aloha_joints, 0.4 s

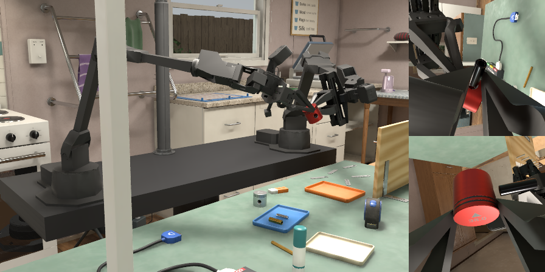R joints 37 18 82 56 25 -64, 512 -42 293, 47 79 -39, -87 50 -4, 37. L joints 31 33 66 77 60 -10, 488 8 278, -4 -96 -27, 17 26 -95, 9. Camera 1182 -918 429, -76 62 -19, 63 78 0
[0.549, 0.577, 1.150, 1.349, 1.040, -0.183, 0.13, 0.644, 0.317, 1.432, 0.970, 0.434, -1.123, 0.56]

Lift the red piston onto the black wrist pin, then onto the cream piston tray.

[0.550, 0.586, 1.135, 1.346, 1.035, -0.174, 0.06, 0.644, 0.317, 1.432, 0.970, 0.434, -1.123, 0.41]
